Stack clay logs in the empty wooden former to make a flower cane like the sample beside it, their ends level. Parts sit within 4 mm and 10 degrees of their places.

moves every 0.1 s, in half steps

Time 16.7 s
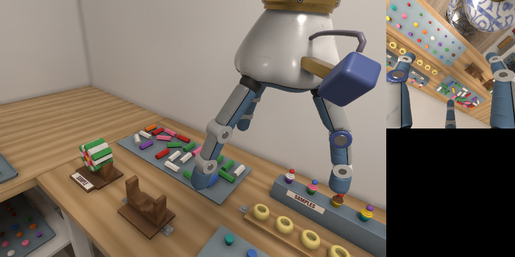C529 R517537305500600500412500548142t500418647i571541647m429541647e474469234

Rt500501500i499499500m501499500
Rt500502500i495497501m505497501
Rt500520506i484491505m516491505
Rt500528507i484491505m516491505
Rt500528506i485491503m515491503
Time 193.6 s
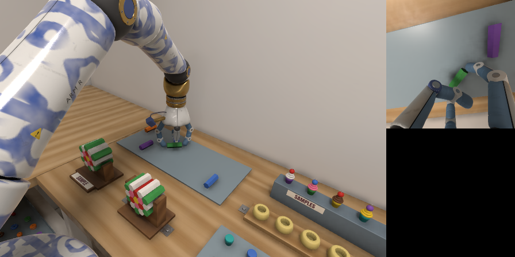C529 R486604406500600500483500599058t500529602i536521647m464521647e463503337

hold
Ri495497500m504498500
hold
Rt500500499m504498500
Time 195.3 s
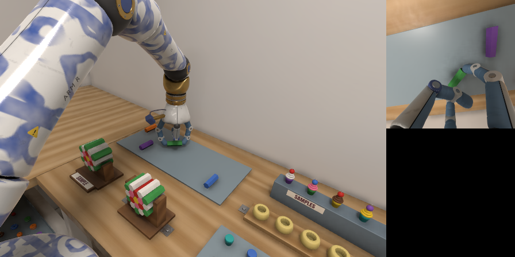C529 R486600405500600500482500598051t500529602i530518647m468518648e462500335

R491442425500480500500
R490440404500470500500
R486444393498464501500
R487450388496460501500
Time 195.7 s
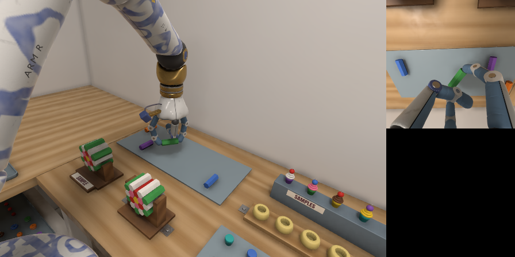C529 R484588386500600501463499593051t500529602i530518647m468517648e459484319

R489454388498458501500
R486458386498458501500
R485460384496458501500
R485466389496460501500
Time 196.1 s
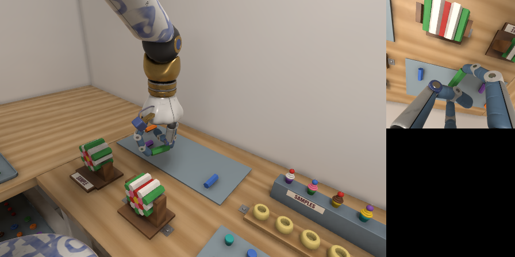C529 R481579362500600501437499578051t500529602i530518647m468517648e452473297

R486474393498464501500
R486486403498474501500
R488502422496484501500
R492520448496492501500
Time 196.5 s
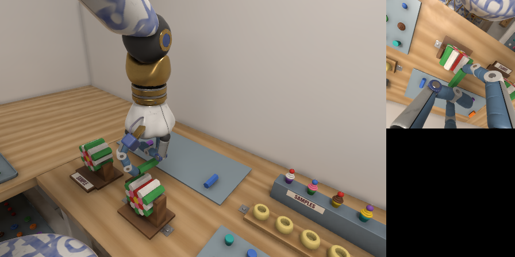C529 R478576342500600501423499563051t500529602i530518647m468517648e443470281

R497530472498496501500
R498528488
R499520496
R500512500
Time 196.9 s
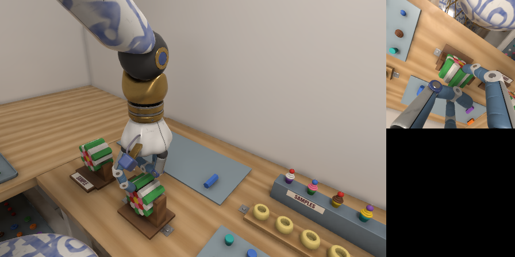C529 R478581338500600500422500562051t500529602i530518647m468517648e444470282

R500504500
hold
hold
Ri505503501m495503501
